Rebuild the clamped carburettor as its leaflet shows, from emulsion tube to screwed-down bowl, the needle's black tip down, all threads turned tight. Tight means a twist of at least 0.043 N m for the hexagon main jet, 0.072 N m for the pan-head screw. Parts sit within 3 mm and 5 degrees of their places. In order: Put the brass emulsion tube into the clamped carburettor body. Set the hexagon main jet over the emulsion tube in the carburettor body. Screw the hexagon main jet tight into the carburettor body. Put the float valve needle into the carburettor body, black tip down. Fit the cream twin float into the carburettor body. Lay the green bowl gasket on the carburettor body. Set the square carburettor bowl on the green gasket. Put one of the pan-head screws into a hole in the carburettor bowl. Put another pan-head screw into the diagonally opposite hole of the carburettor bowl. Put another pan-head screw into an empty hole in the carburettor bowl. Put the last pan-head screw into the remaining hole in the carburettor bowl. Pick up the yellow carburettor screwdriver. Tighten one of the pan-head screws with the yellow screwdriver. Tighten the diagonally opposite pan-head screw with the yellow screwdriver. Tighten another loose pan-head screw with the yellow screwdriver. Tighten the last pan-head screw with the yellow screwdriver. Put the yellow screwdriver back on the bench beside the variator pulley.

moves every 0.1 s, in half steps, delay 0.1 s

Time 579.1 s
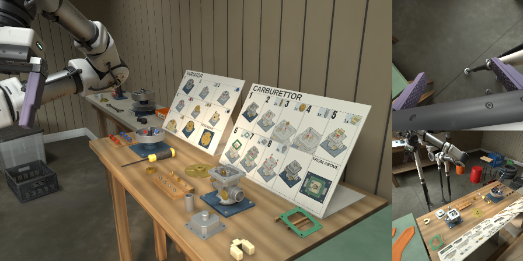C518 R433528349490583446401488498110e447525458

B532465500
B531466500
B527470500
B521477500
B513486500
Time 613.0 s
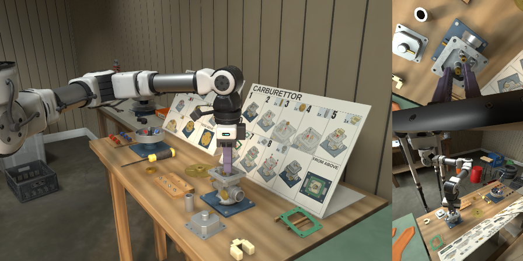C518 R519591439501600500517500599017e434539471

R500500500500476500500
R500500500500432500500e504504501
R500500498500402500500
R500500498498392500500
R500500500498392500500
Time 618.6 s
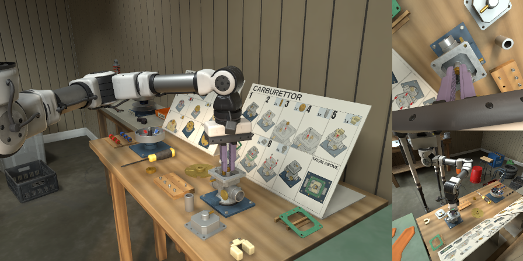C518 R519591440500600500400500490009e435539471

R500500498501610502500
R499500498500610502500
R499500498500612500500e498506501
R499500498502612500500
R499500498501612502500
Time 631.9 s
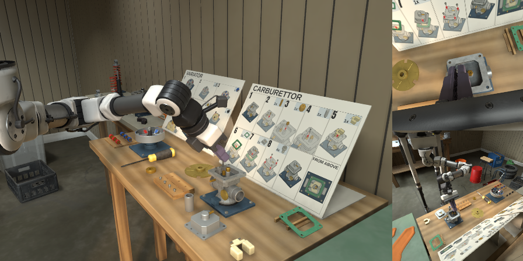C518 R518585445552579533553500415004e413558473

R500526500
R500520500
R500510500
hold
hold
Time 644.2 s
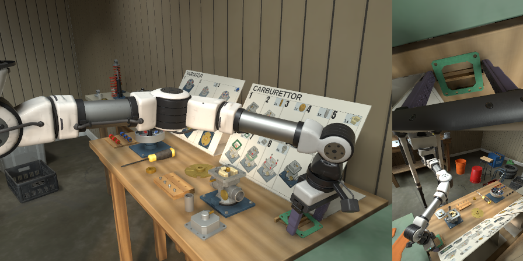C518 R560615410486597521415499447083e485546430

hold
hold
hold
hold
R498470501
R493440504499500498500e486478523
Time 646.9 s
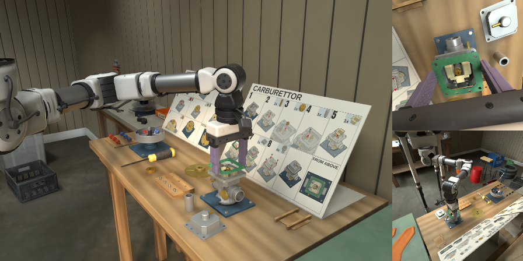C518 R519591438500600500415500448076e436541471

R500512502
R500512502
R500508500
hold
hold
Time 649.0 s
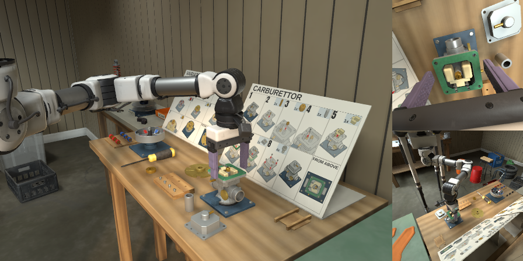C518 R520589438500600500415500447086e436539471

R482458473500436500500
R474476465500420500500
R471490460498416500500
R469502457498414500500e493506502
R468510455500414500500
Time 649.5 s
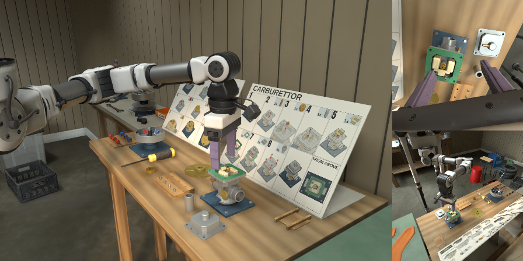C518 R514581430500600500462500407077e435536471

R468518455500416500500
R468526455498416500500
R468542457498414500500
R471556460498418500500
R479564470500440500500e500538498
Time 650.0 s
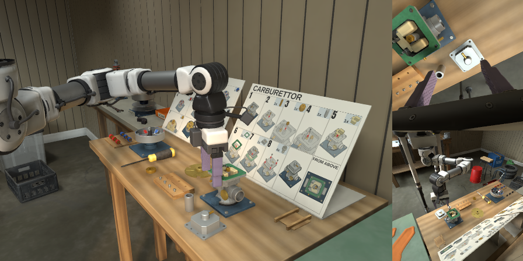C518 R506587419500600500532500405077e433538472

R486564482500464500500
R492554490500484500500
R497538497
R500518500
hold
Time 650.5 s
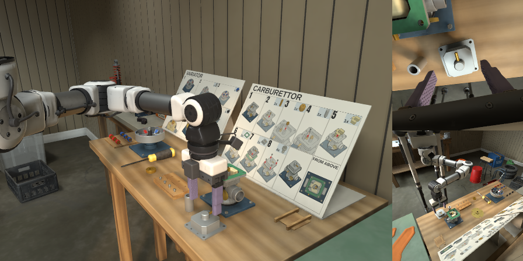C518 R503602414500600500560500420077e433546471

hold
hold
R499518496498496500500
R500534494498494500500e500526498
R499536496e500528498
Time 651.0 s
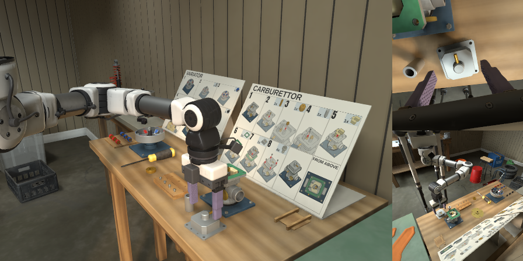C518 R503605414500600500561499421077e433547471

R498530500500498500500
R500526500
R500524500
R500516500
hold
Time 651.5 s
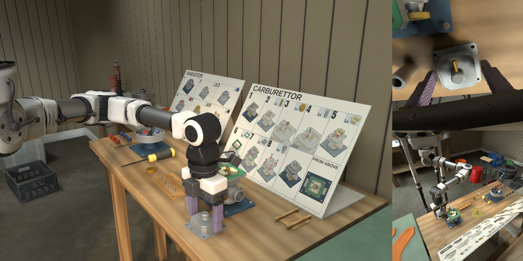C518 R503613413500600499562499422077e433553471

hold
R500500500500500500460
R500500500500500500460
R500500500500500500460
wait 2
R500500500500500500460
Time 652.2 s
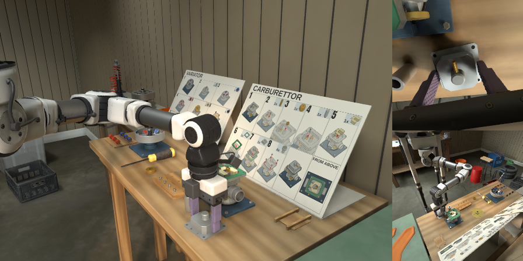C518 R503613413500600499562499422057e432553471

R500500500500500500490
R500500500500500500490
R500500500500500500490
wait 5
R500470500
R501438502500504500500
R504410509500520500500
R508396517500536500500
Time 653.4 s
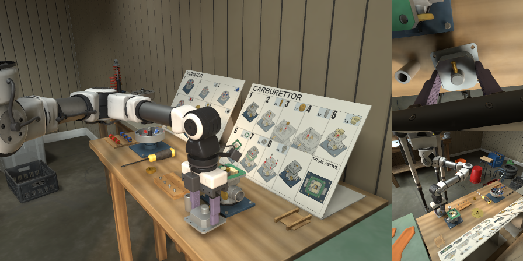C518 R503604414500600499560499420057e433547472

R514392528500554502500
R517398539501570502500
R520414550502580500500e492440500
R525430558500586500500e490444500
R526446562500590500500
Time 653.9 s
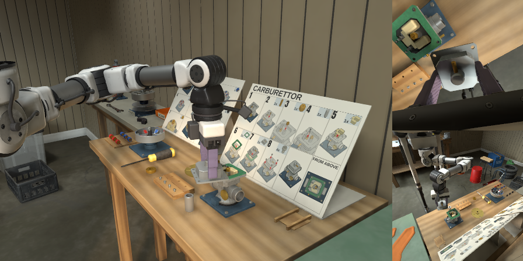C518 R506580423500600500512500401057e432534472

R525464564502592500500e490464500
R525484564502592500500e494476499
R526498562502590500500e496498501
R522526553500580500500
R518546544500564500500
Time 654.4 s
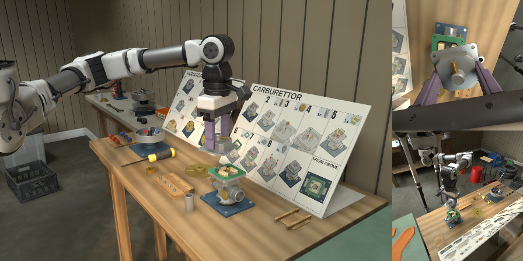C518 R513573441500600500429500430057e430529472

R510548525500536500500
R504538509502514499500
R500520502
R498506500500500500500
R500500500
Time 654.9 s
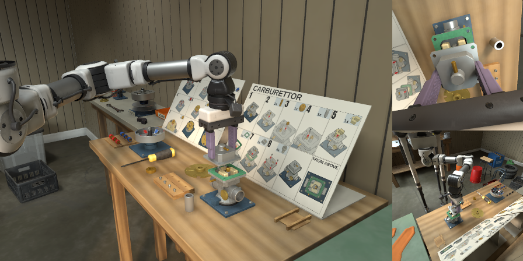C518 R515582445500600500414500448057e430533472

hold
R501502496
R508514484
R517528471
R514528477
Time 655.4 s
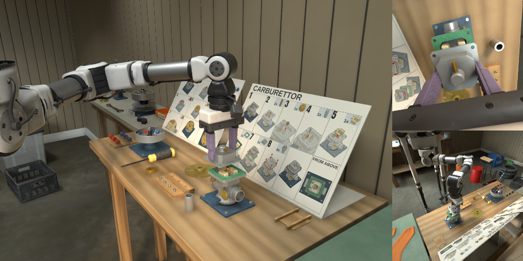C518 R516585443500600500415500448057e433535472

R507520489
R501516496
R500516500
R500510500
hold
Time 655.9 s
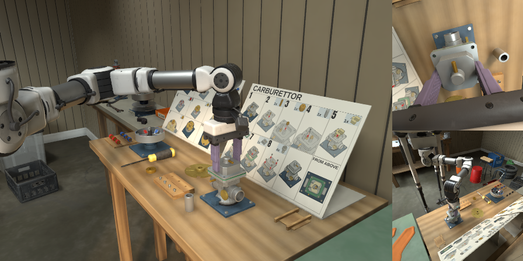C518 R518590441500600500415500448057e434537472

hold
R500502500500500500513
hold
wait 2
R500502500
hold
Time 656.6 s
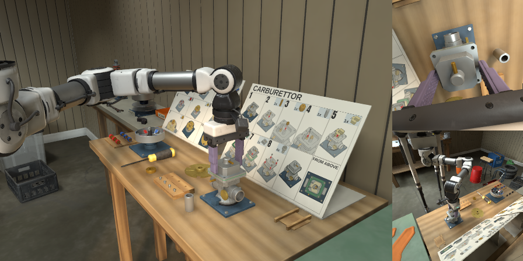C518 R518590440500600499415500448070e434537472

R500484500
R498458500
R487442503500492500460
R469444509500476500460
R455458514500466500460
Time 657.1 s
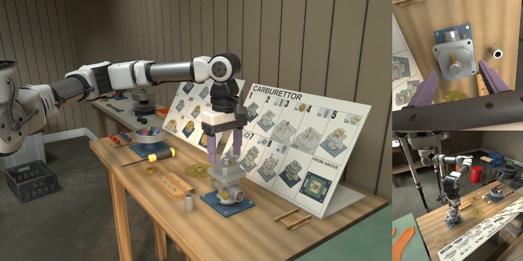C518 R515580441500600500419500441070e431532472

R444478517500462500500
R440496518500462500460
R438508517500464500467
R438518517500464502500
R435530519500462502500e432520508
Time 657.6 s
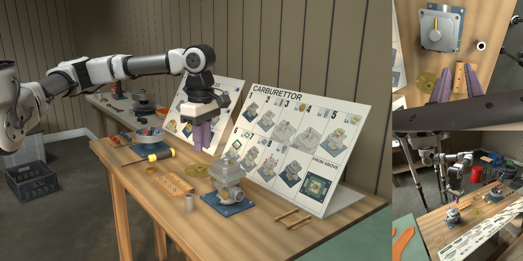C518 R499579446500600500444500417020e414530475

R435544521500462500500
R435560519500464500500
R442574516500466500500
R453590515498472500500
R467590510500480502500
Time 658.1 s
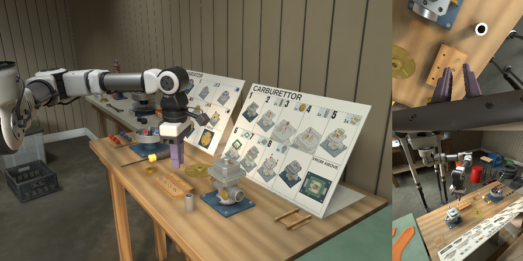C518 R485594450500600500471501404020e399537475

R482576506
R493558502500498500500
R498542501e497526497
R500526502e499522498
R500512500e502510499
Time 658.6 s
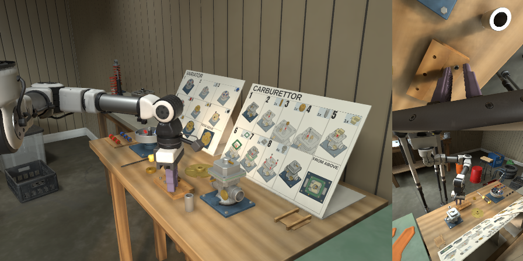C518 R481611451500600500477500403020e394548474

hold
hold
R500498500500500500480
hold
hold
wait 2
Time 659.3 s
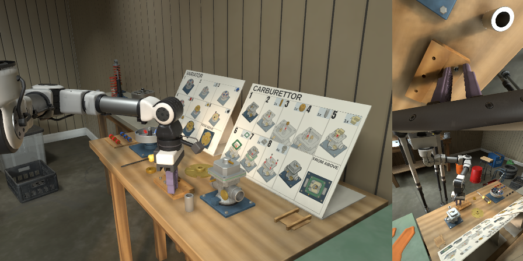C518 R481611451500600500477500403016e394548474

hold
hold
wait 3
R500476500
R502446499
R509422496
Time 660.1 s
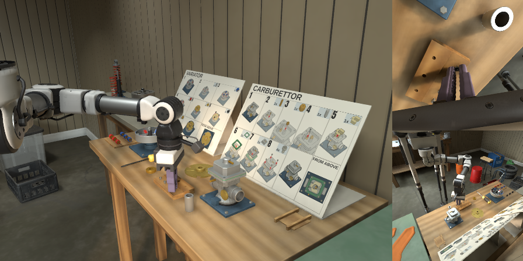C518 R481607451500600500477500403008e394545475

R518410494
R529406491
R541410485
R556422481
R569436478
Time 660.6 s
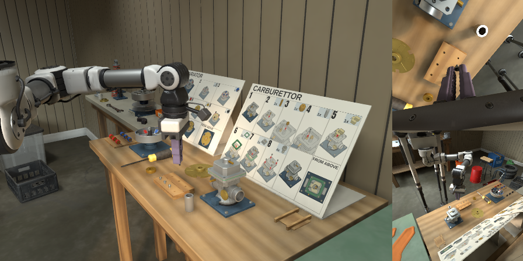C518 R488584449500600500477500403008e405532475

R579468474
R579498474500502498500
R554524483
R524536494e521522499
R506536500e506528501
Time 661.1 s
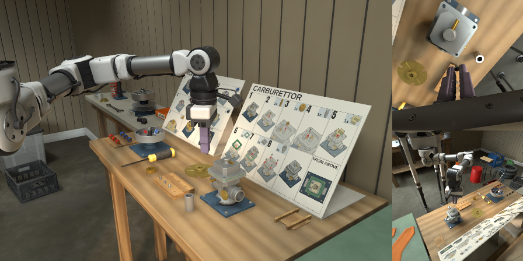C518 R506581443500600500476500403008e421531474

R500530500
R500518500
hold
hold
hold
R500508500
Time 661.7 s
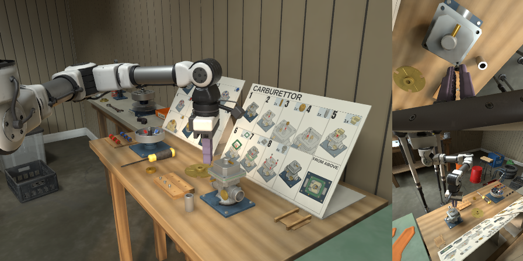C518 R506586443500600500476500403008e421534474

R500518500
R500518500
R500514500
hold
hold
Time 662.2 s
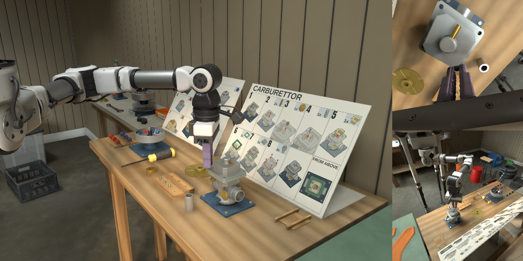C518 R506590443500600500476500403008e421536474

hold
R500502500
R500506500500498502510
R500506500500498502508
R500502500500500500500
hold
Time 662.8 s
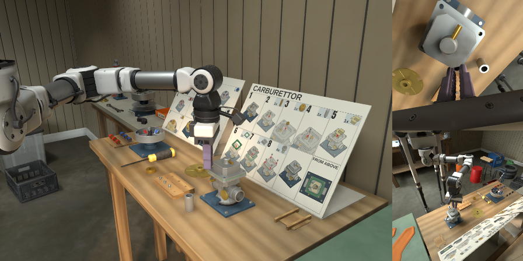C518 R506590443500600500477500403008e422536474

R500502500
hold
R500496500
R500476500
R495454503500500500504
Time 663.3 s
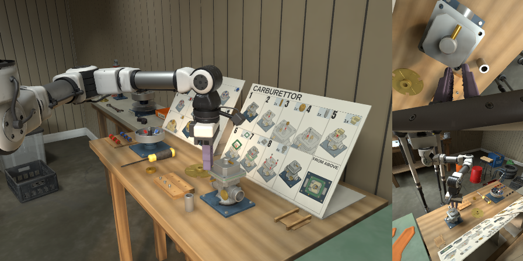C518 R506590443500600500477500403016e422536474

R469452515
R439466530
R422496540
R419526544
R428554540
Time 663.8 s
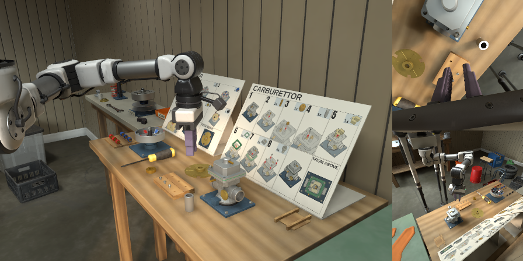C518 R491584451500600500477500403020e404533475

R438570534
R452580525
R465584518e465548493
R479574509
R491558504
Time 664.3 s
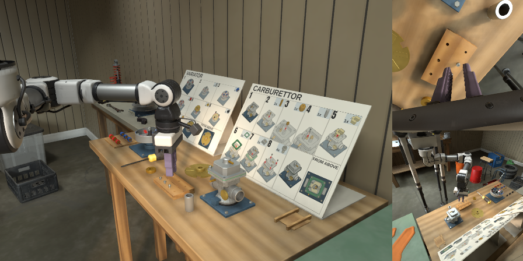C518 R480603457500600500477500403020e392542474

R498540501
R500530500
R500516500
hold
R500500500
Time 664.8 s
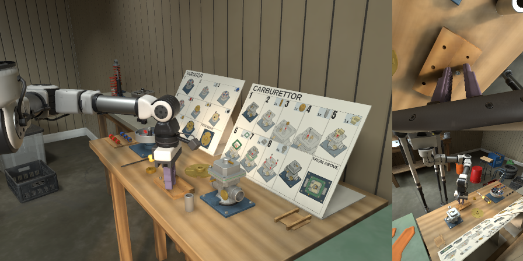C518 R479611457500600500477500403020e390548474

R500500500500500500480
hold
hold
hold
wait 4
R502472500
